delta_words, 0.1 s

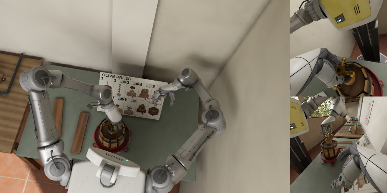R 276 1504 665, -8 80 -60, -99 -1 13, 72, tips 11 7 134, 26 94 135, 7 95 135, -11 43 71. L -12 1492 525, 0 100 -2, -67 1 74, 25, tips 15 -30 134, 26 -71 136, 7 -71 135, -11 -47 60. Base. Camera 1769, 10 90 43, 99 -11 0

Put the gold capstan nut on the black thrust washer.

R right 0 open 1t500500500i500500500m500501500r500500500 L right 0 tipaway 0 close 15t500485496i499509497m499504498r500500500 B500500500
